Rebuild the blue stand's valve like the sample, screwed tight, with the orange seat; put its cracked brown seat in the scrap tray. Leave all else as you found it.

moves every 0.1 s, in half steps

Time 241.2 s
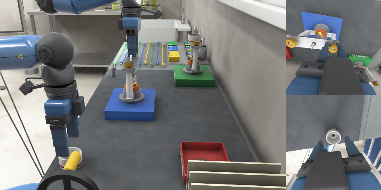C523 R453593394500600500494500400073e378535419 L490564490500600500511500599036e415518516

hold
L500498500500486500500
L500498500500440500500
L498500501500400500500
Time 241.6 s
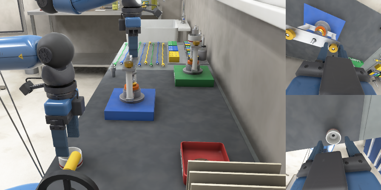C523 R453593394500600500494500400073e378535419 L490564490500600500480500598036e415518516

L498500501500386500500
L500500500500384500500
L500498500500384500500
L499498498500384500500
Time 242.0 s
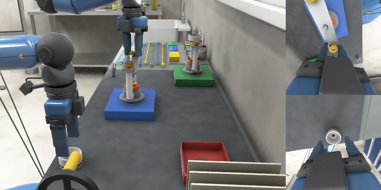C523 R453593394500600500494500400073e378535419 L490563490500600500411500546036e415518516

L499500498500384500500
L500500500500384500500
L498500501500384500500
L498500501500384500500
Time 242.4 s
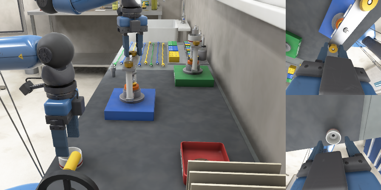C523 R453593394500600500494500400073e378535419 L490564490500600500409500459036e415518516

L500500500500384500500
L500498500500384500500
L500498500500384500500
L500500500500382500500
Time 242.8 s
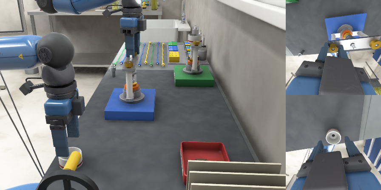C523 R453593394500600500494500400073e378535419 L490564490500600501475500403036e415518516

L500500500499384498500
L498500501499384498500
L498500501498384501500
L500498500498384501500
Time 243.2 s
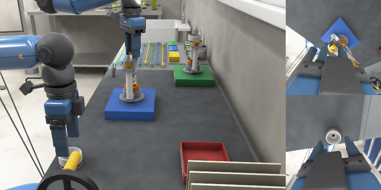C523 R453593394500600500494500400073e378535419 L490564490500600500560500420036e415518516

L500498500500384500500
L500500500500384500500
L500500500500384500500
L500498500500384500500
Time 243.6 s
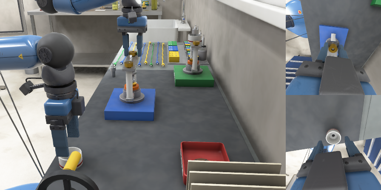C523 R453593394500600500494500400073e378535419 L490564490500600500600500497036e415518516

L500498500500384500500
L498500501500384500500
L498500501500384500500
L500500500500398500500
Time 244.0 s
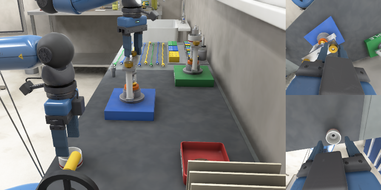C523 R453593394500600500494500400073e378535419 L490564490500600500566500575036e415518516

L500500500500442500500
hold
hold
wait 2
L500498500500500500486
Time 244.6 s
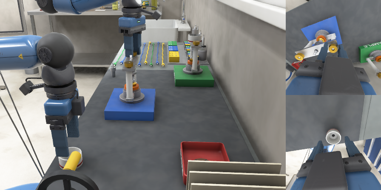C523 R453593394500600500494500400073e378535419 L490564490500600500553500585036e415518516

hold
hold
hold
L500500500
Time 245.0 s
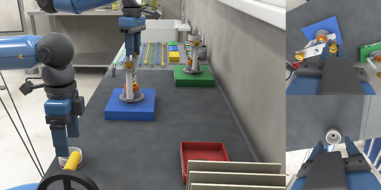C523 R453593394500600500494500400073e378535419 L490564490499600500553500585027e415518516

L500500500499500498491
L500500500499514498500
L500500500500560500500
L500500500502600499500
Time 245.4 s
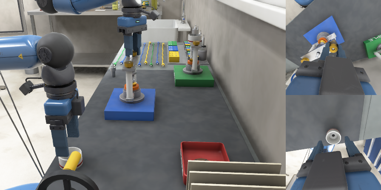C523 R453593394500600500494500400073e378535419 L490564490500600500577500564027e415518516

L500500500502612499500
L500500500500614500500
L500500500500616500500
L500500500500618500500
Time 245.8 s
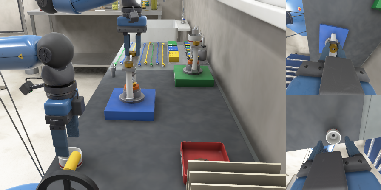C523 R453593394500600500494500400073e378535419 L490564490500600500598500481027e415518516

L500500500500618500500
L500500500500616500500
L500500500500616500500
L500500500500616500500
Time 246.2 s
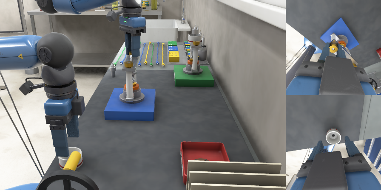C523 R453593394500600500494500400073e378535419 L490564490500600500546500411027e415518516

L500500500500616500500
L500500500500616500500
L500500500500616500500
L500500500499616498500
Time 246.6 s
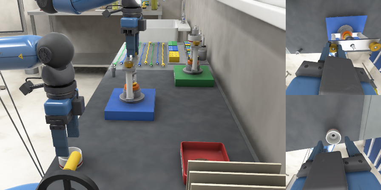C523 R453593394500600500494500400073e378535419 L490564490500600500460500408027e415518516

L500500500500616500500
L500500500500616500500
L500500500500618500500
L500500500500616500500
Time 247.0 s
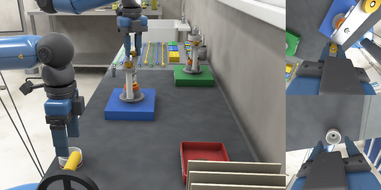C523 R453593394500600500494500400073e378535419 L490564490500600500403500475027e415518516

L500500500500616500500
L500500500500616500500
L500500500500616500500
L499500498500616500500
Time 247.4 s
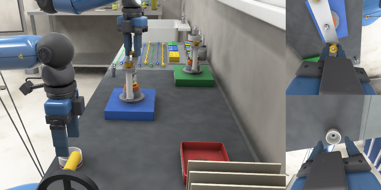C523 R453593394500600500494500400073e378535419 L490564490500600500420500559027e415518516

L499500498500616500500
L499500498500618500500
L500500500500616500500
L500500500500600500500
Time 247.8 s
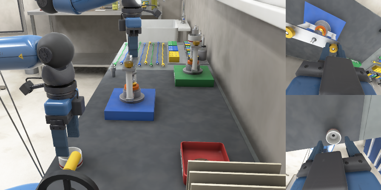C523 R453593394500600500494500400073e378535419 L490564490500600500494500600027e415518516

L500500500500556500500
L500500500500518500500
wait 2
L500500500500500500510
hold
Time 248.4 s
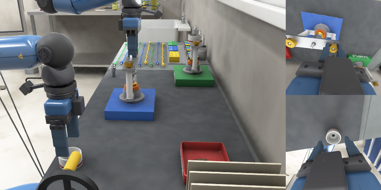C523 R453593394500600500494500400073e378535419 L490564490500600500511500599027e415518516

hold
hold
hold
hold
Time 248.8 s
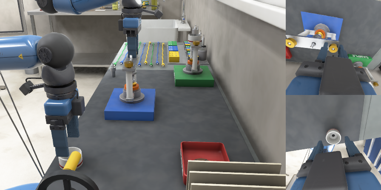C523 R453593394500600500494500400073e378535419 L490564490500600500511500599037e415518516

R500506500 L498498501500486500500
R500524500 L497498499500444500500
R500540500 L499500498500408500500
R500538500 L500500500500394500500
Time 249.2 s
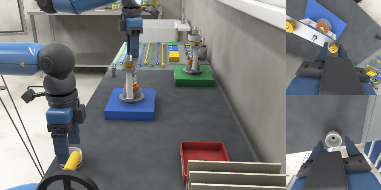C523 R454600394500600500494500400073e378535419 L490564490500600500462500592037e415518516

R500526500 L500500500500392500500
R498512501 L500500500500394500500
L500500500500394500500
L498498501500392500500
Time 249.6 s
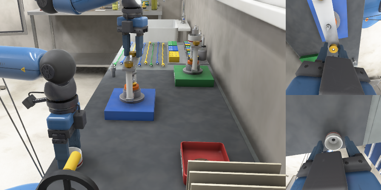C523 R454602394500600500494500400073e378535419 L490564490500600500406500534037e415518516

L498498501500392500500
L500500500500392500500
L500500500500392500500
L500498500500394500500
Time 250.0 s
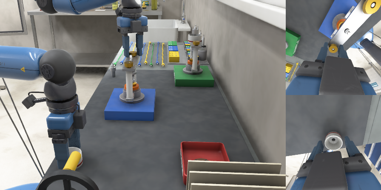C523 R453602394500600500494500400073e378535419 L490564490500600500411500454037e415518516

L500500500500392500500
L500500500500392500500
L498498501500392500500
L498498501500392500500
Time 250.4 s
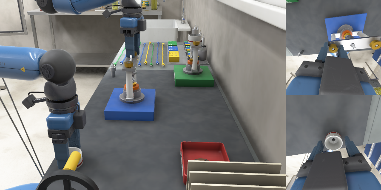C523 R453602394500600500494500400073e378535419 L490564490500600500475500403037e415518516

L500500500500406500500
L500500500500448500500
hold
hold
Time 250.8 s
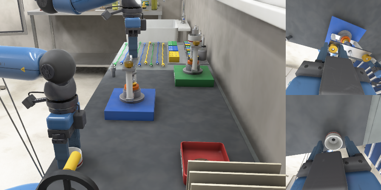C523 R453602394500600500494500400073e378535419 L490564490500600500508500400037e415518516

L500500500500500500463
hold
hold
hold
hold
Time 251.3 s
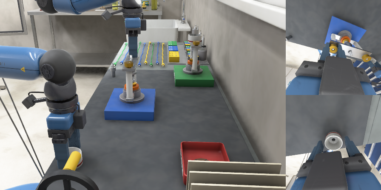C523 R453602394500600500494500400073e378535419 L490564490500600500508500400026e415518516

hold
L500498500500502500500
L500498500500532500500
L499500498500572500500
L500500500500594500500
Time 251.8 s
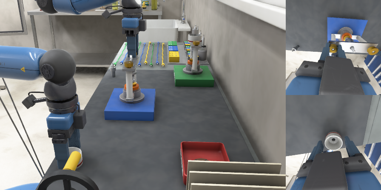C523 R453602394500600500494500400073e378535419 L490564490500600500472500404026e415518516

L500500500500600500500
L500498500500602500500
L500500500500602500500
L500498500500600500500
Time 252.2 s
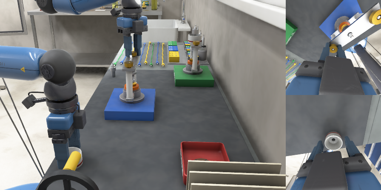C523 R453602394500600500494500400073e378535419 L490564490500600500412500452026e415518516

L500498500500600500500
L500498500500600500500
L500498500500602500500
L500498500500596500500
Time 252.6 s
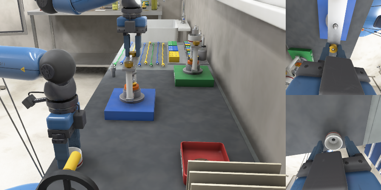C523 R453602394500600500494500400073e378535419 L490564490500600500403500525027e415518516

L500500500500586500500
L500500500500574500500
L500500500500560500500
L500500500500546500500
